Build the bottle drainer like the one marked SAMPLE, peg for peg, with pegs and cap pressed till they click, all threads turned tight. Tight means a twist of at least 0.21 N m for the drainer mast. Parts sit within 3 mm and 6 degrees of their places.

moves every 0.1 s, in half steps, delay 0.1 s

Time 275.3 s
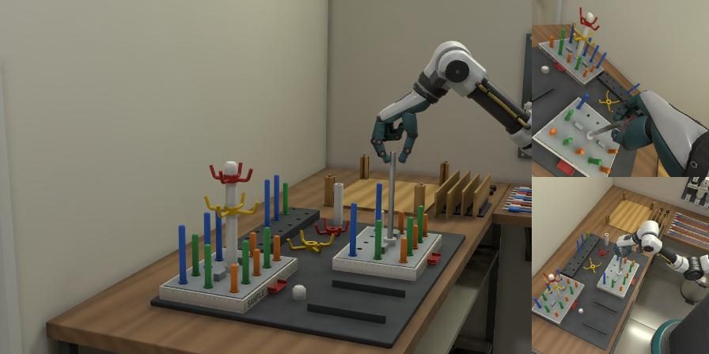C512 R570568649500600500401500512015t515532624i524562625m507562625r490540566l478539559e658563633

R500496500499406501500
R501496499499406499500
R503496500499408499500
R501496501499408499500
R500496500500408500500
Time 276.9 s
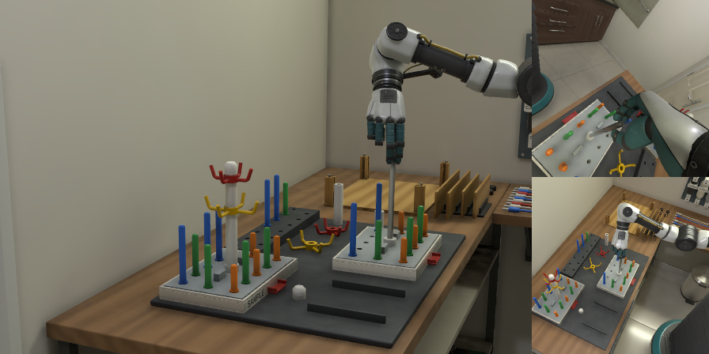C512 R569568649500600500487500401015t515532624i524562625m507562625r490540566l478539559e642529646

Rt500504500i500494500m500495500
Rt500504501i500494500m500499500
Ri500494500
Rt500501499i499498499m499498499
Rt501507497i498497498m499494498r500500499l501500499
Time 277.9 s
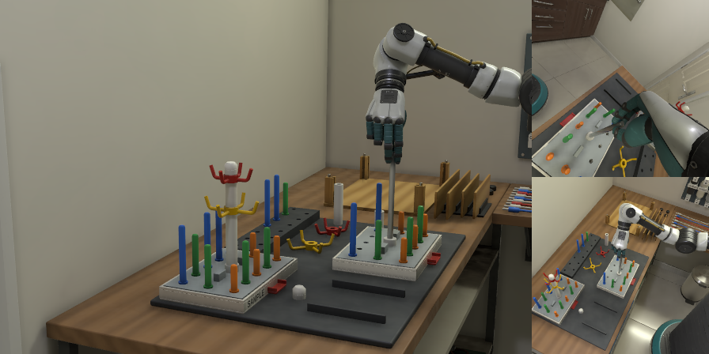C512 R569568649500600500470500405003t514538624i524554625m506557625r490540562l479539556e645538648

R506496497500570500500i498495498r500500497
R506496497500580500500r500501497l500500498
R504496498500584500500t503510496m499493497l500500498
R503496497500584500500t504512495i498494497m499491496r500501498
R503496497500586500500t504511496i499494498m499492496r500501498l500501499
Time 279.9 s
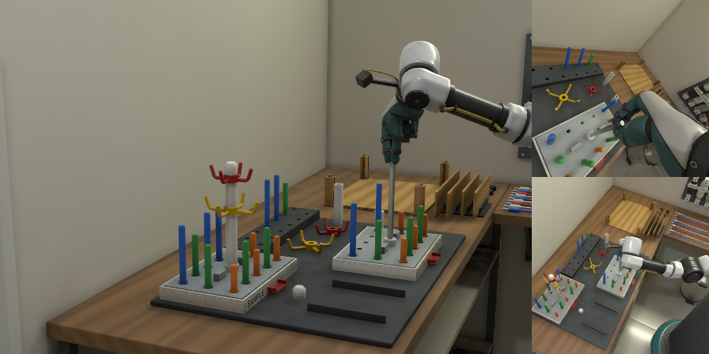C512 R569568648499600500503500600001t514539623i524554626m506556625r490543556l478542551e645544615

R504494498499548499500
hold
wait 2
Rt502508498i499495498m500495498
Rt499500500i500499500m500499500
Rt500498500i500502500m500502500
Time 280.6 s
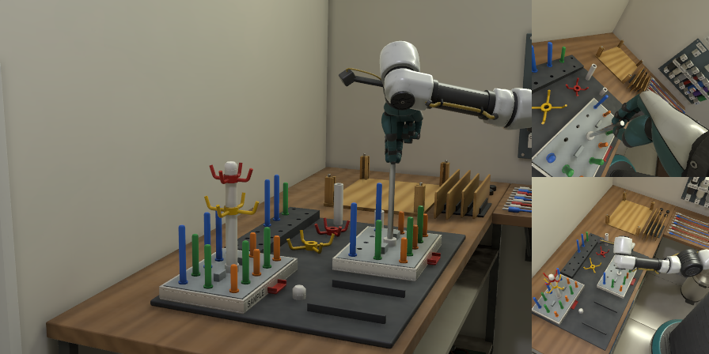C512 R569568648500600500524500597002t514538624i524554626m506556626r490543556l478542551e642536615

Rt500496500i500504500m500504500
Rt501495499i500508499m500506499r500499502l500499501
Rt501495500i499507499r500497503l501497503
Rt501497501i499506499m501502500r500498506l501498505
Ri499501500r500499504
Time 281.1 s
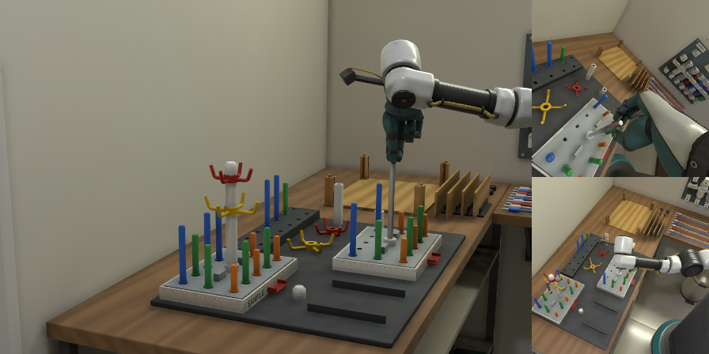C512 R569568648500600500524500597016t515532624i524563625m506562625r490540559l479539554e642536616

R501498499500484500500r500500503l500500502
R504498498500454500500r500500502l500500502
R506498497500430500500i500499500r500500502
R506498497500416500500r500500502
R504496498501410501500r500500502l500500502
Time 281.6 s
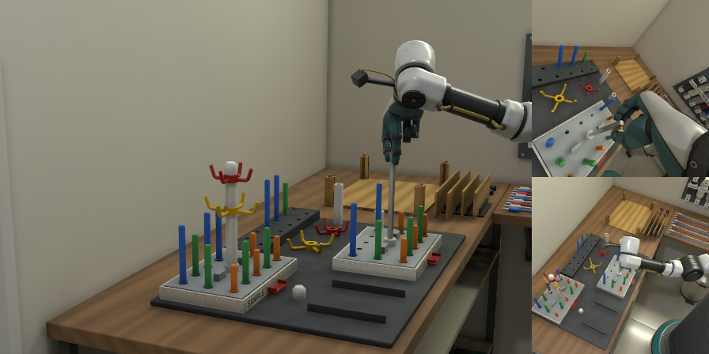C512 R569568648500600499483501599016t515532625i524562625m507562625r490540564l478539557e648549615

R506498500501406501500r500500502
R506496500501406501500r500500502
R503496500500406500500l501500501
R503496500500406500500
R503496500500406500500
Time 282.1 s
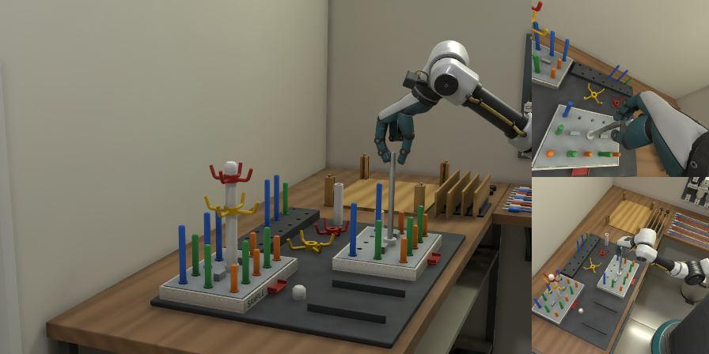C512 R570568648500600500422500562016t515532625i524562625m507562625r490540566l479539559e655560619

R503496500501408501500
R503496500500406500500
R503496500500406500500
R501496499500406500500
R501496499500408500500
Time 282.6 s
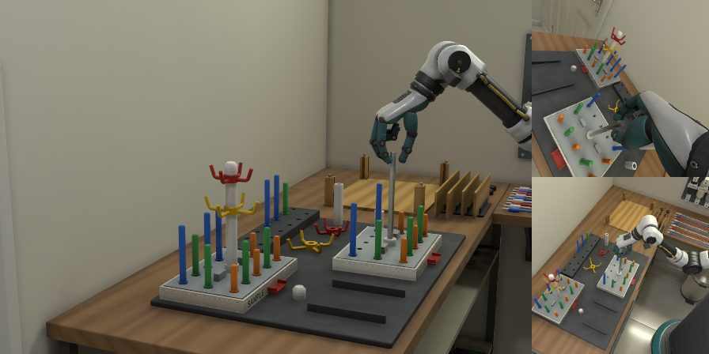C512 R570568649500600501401500486016t515532625i524562625m507562625r490540566l479539559e658563636

R501496499499406499500
R500496500499406499500
R501496501499406499500
R501496501497410500500
R501494499499422501500
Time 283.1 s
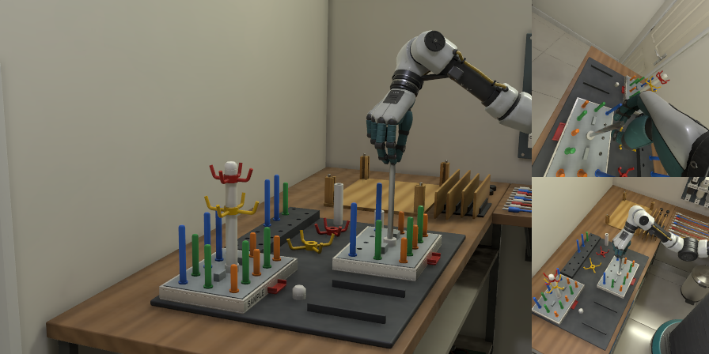C512 R569568649500600500442501419016t515532625i524562625m507562625r490540566l479539559e652551648

R501494499500436500500
R501496496500444500500
R503496497500460500500
hold
R506496497501494501500
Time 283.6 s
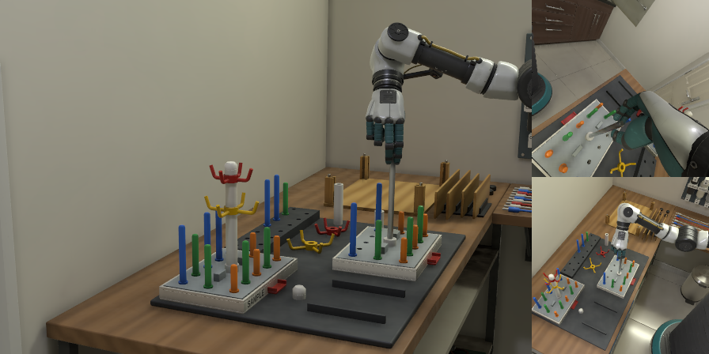C512 R569568649500600500486500401016t515532625i524562625m507562625r490540566l479539559e642529646

hold
hold
Rt500506500i500496500m500495500
R503496497
Rt500506500i500496500m500494500
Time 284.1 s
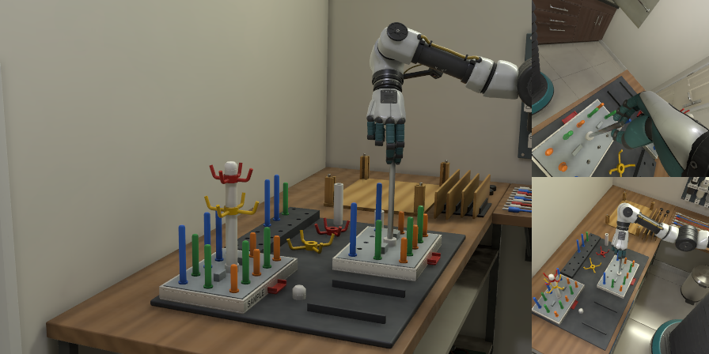C512 R569568649500600500487500401009t515536625i524559625m507559626r490540566l479539559e642529646

Rt500506499i500496500m500499499
Rt500501499i500496500m500500499
hold
Rt501508498i499498499m499494499r500500499
Rt501514496i499496498m499492498r500500497l500500497
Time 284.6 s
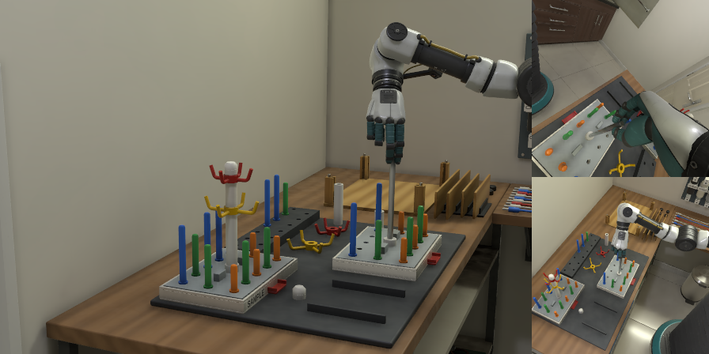C512 R569568649500600500487500401006t515536624i524557626m507558625r490540566l479539559e642529646

R504496498500506500500t501514496
R504496498500524500500i499495498m500494497r500500497l501500497
R506496497500542500500r500500497l501501498
R506496497500552500500i498494498r500500497l501501498
R506496497500564500500r500500497l500500498
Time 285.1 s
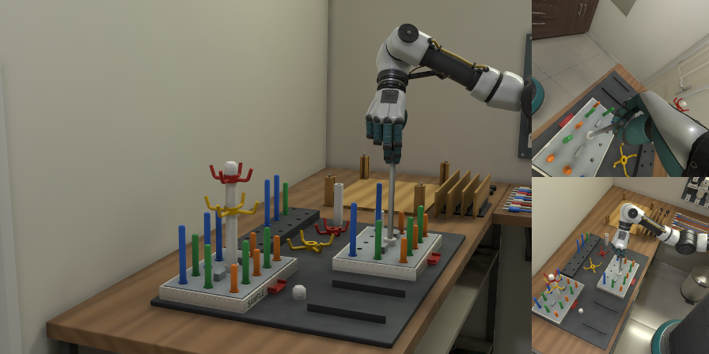C512 R569568649500600500468500405003t514539624i524556625m506557626r490540562l479540556e645537647

R504496496500576500500t503513495m500492496r500500497l500500498
R504496496500584500500l500500498
R504496496500584500500t504514495i499494498m499491496r500501498l500501498
R504496496500586500500t504516494i499493497r500501498
R504496496500586500500t504517494i498492497m499490495l500501499
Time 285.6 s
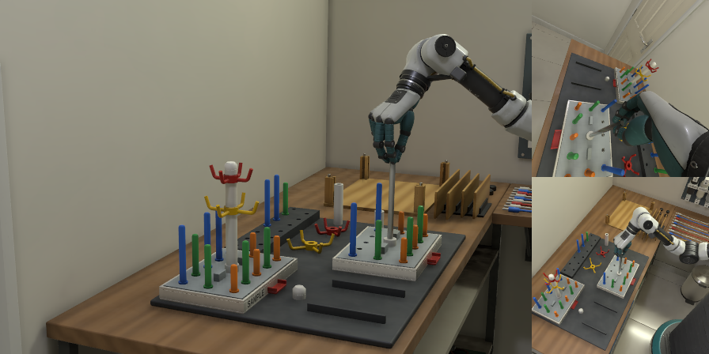C512 R570568649500600500417500445003t514539624i524556625m506557626r490540558l479540552e655555647

R503496494500586500500r499501499l500501499
R503496494500586500500t503517494i498493498m500491496
R501496496501586499500
R501496496501586499500r500502499
R501496496501586499500
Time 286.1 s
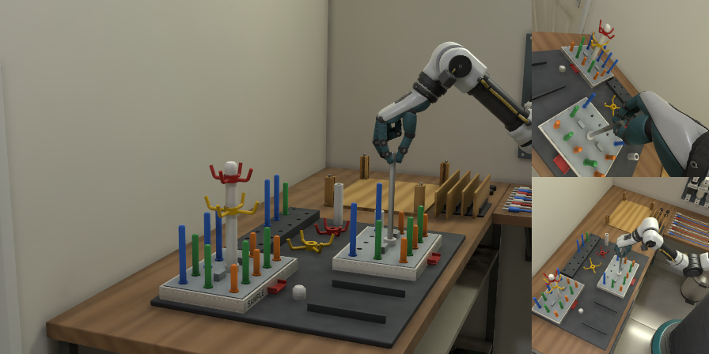C512 R570568649500600500401500516002t514540624i524557626m506557626r490541557l478542551e658564632

R501496496501586499500
R500496497501584499500
R500496497500584500500
R501496499500586500500
R501496499500586500500
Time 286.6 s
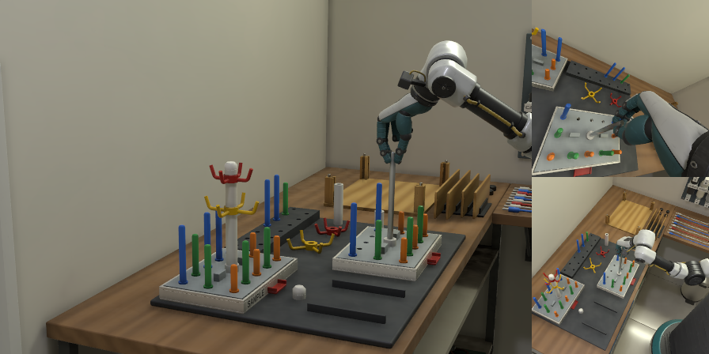C512 R570568648500600500438500578002t514540624i524556626m506557626r490543556l478542551e655560618

R501496499501586499500
R501496499500584500500
R501496499500580500500
R503496500500576500500
R503496500500558500500
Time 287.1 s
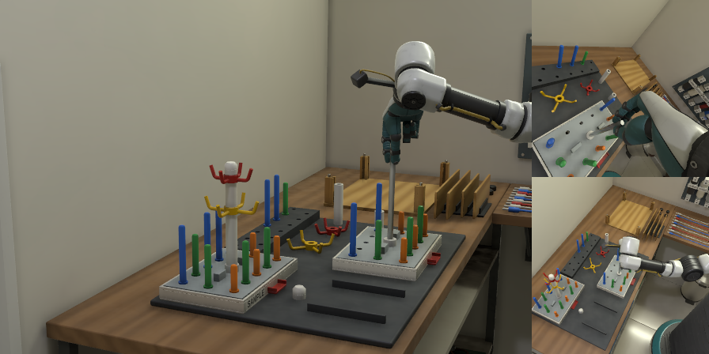C512 R569568648500600500511500599002t514540624i524556625m506556626r490543556l478542551e644541615

R504494498500530500500
hold
hold
Rt503516494i498493497
Rt502510496i499496498m500495497r500499502l500500501
Rt502499499i499502499m500501499r500498506l501498506
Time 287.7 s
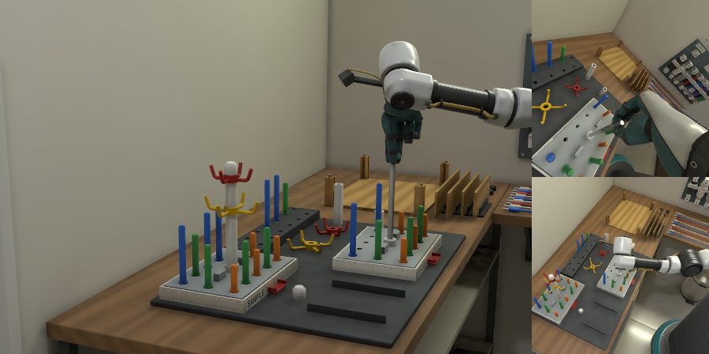C512 R569568648500600500524500597002t514539624i524556625m506556626r490543556l478542551e641536615

Rt501493500i500505500m500505500r500499506l501498505
Rt501492500i500505500m500506500r500499504l500499503
Rt501493500i500504500r500500502l500500502
Rt500497500i500502500m500502500r500500502
Rr500500502l500500502
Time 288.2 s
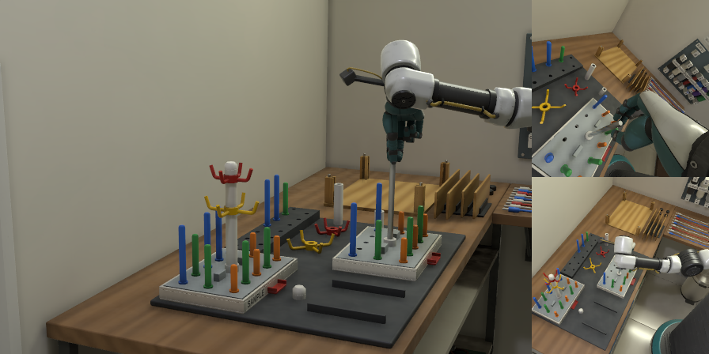C512 R569568648500600500524500597017t515531624i524562625m506563625r490541563l478540557e641536616

R501498499500494500500t500501500i500499500r500500502l500500502
R503498497500468500500m500499500
R504498498500440500500r500499501
R506498497500420500500r500499501
R506496500501410501500
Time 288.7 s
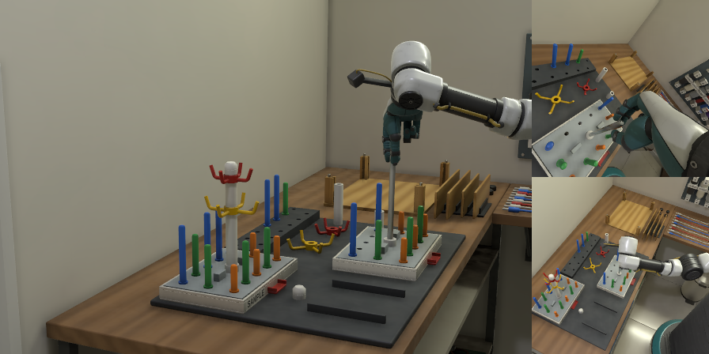C512 R569568648501600500497500600015t515531624i524562625m506562625r490541565l478540559e645543615

R504498498501406501500
R504496498500406500500
R504496498500408500500
R503496500500406500500
R503498500500406500500
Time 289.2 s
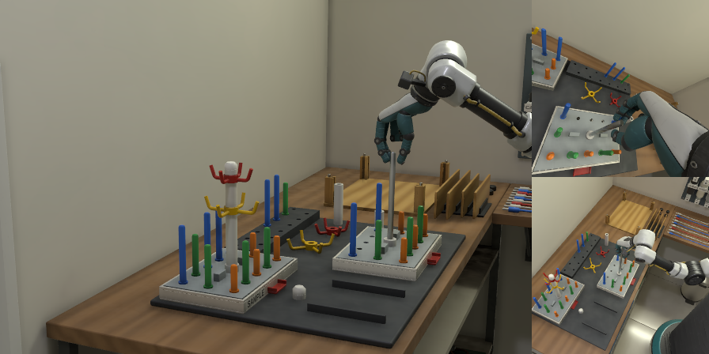C512 R570568648500600500421500561015t515532624i524562625m506562625r490540566l478540559e656561620

R503496500500406500500
R503496500499406501500
R503496500499406501500
R503496500500406500500
R501494499500406500500
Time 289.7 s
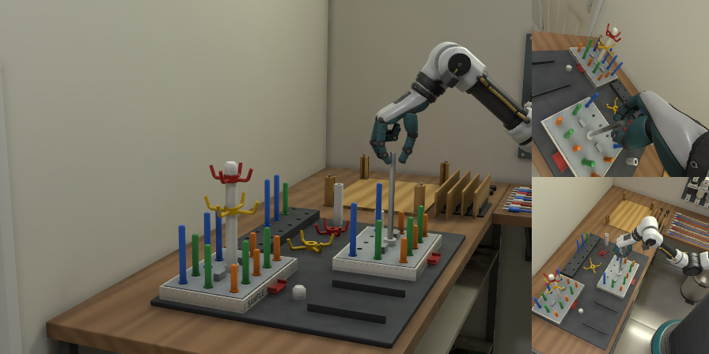C512 R570568649500600501401500484015t515532624i524562625m506562625r490540566l478540559e658562638

R501496499500408500500
R501496501499406499500
R501496501499406499500
R500494500499406499500
R501496499499418501500
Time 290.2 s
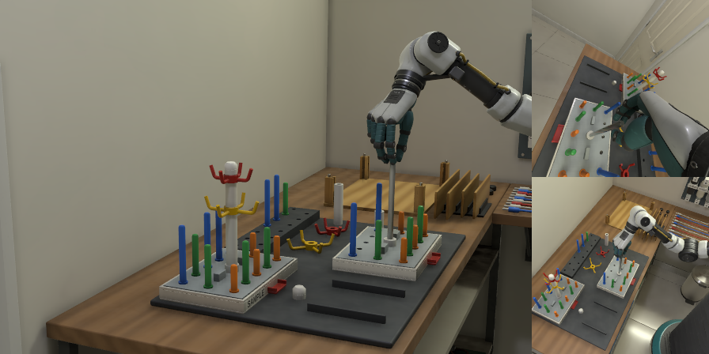C512 R569568649500600501437501422015t515532624i524562625m506562625r490540566l478540559e653552647

R501496499499432501500
R501496499500444500500
R503494497500452500500
R504494496500470500500
hold
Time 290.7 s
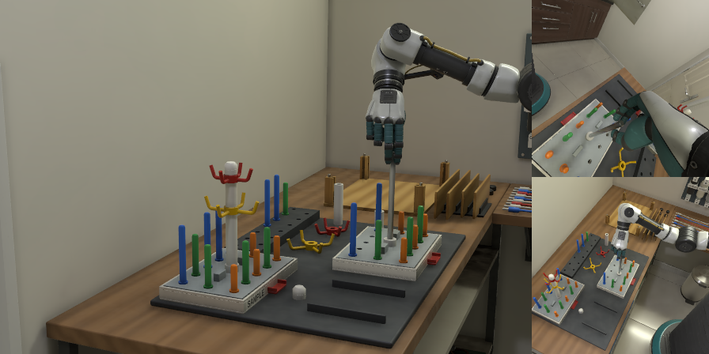C512 R569568649500600499487499401015t515532624i524562625m506562625r490540566l478540559e642529646

hold
R504496498
Rt500501500i500499500m500498500
Rt500504500i500496500m500495500
Rm500495500
Rt500504500i500496500m500495500
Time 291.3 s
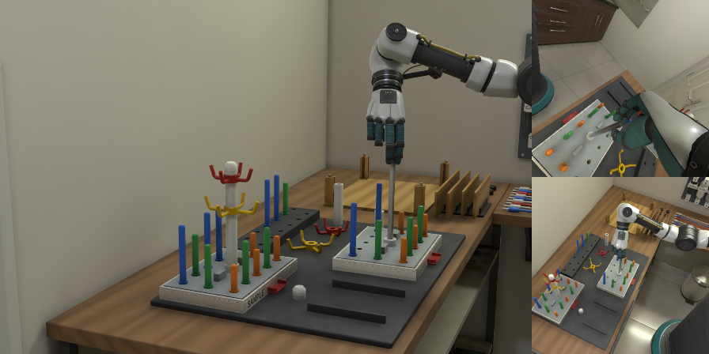C512 R569568649500600500487500401009t515534624i524559625m506558626r490540566l478540559e642529646

Rt500504500i500496500m500500499
Rt500504500i500496500
Rt500501500i499500500m500498499
Rt500506498i499498499m500494499r500500499l501500499
Rt501510497i498495498m500492498r500500497l501500497
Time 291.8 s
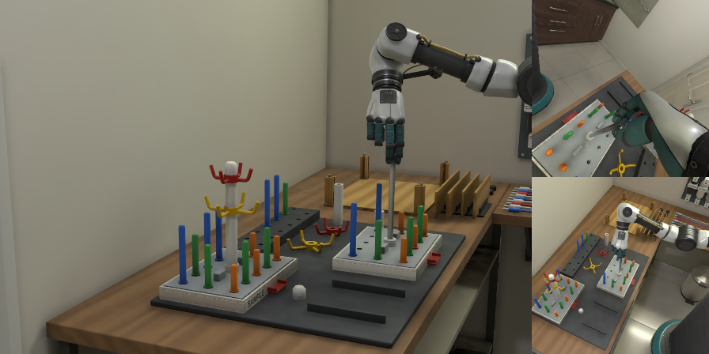C512 R569568649500600500487500401005t515537624i524557626m506557625r490540566l478540559e642529646

R503498497501516501500t501510496
R504496498501536501500t501511496i499493498m499492497r500500497
R506496497500548500500t501512496r500500497l500500498
R506496497500558500500t502514495i499493497m499491496l500500498
R506496497500572500500r500500497l500501498
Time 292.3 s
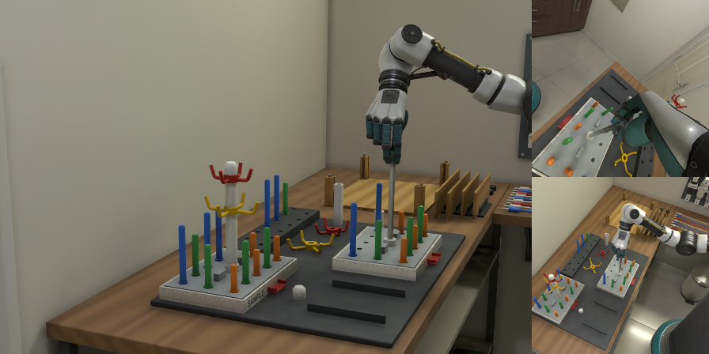C512 R569568649500600500458500409003t514538624i524555625m506556626r490540561l479540555e648543648

R506496497500582500500t503515495m500491496r500501497l500501498
R506496497500586500500t503513495i498495498m500492496l500501498
R504496496500586500500t503514495i498493498m500491496r500501498l500501498
R504496496500586500500t504515494m500490495r500501498l500501498
R504496496500586500500t504515495i498492497
